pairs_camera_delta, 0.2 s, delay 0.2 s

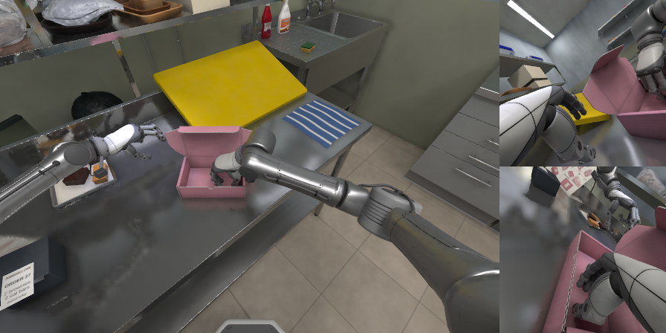R -80 58 760, 0 61 79, -97 -20 16, 30, tips 15 27 134, 26 73 135, 7 73 136, -10 44 71. L -325 -66 744, 38 23 89, -53 85 1, 60, tips 12 -13 134, 25 -89 136, 7 -89 136, -11 -43 71. Base. Head 0 49. Camera 1479, 0 -66 -75

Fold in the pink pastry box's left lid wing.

R: position x=+1 y=+10 z=+11 rotation rx=-0.1 ry=+0.2 rz=-0.4 grip=-1 thumb thumb_x=+1 thumb_y=+5 thumb_z=+0 index index_x=+0 index_y=+6 index_z=+1 middle middle_x=+0 middle_y=+0 middle_z=+0 ring ring_x=+0 ring_y=+0 ring_z=+0 | L: position x=+5 y=-1 z=+3 rotation rx=-0.1 ry=-0.1 rz=+0.0 thumb thumb_x=+0 thumb_y=+0 thumb_z=+0 index index_x=+0 index_y=+1 index_z=+0 middle middle_x=+0 middle_y=+1 middle_z=+0 ring ring_x=+0 ring_y=+0 ring_z=+0 | base forward=+0 left=+0 turn_left=+0.0 | head pan=+0.2 tilt=+0.0
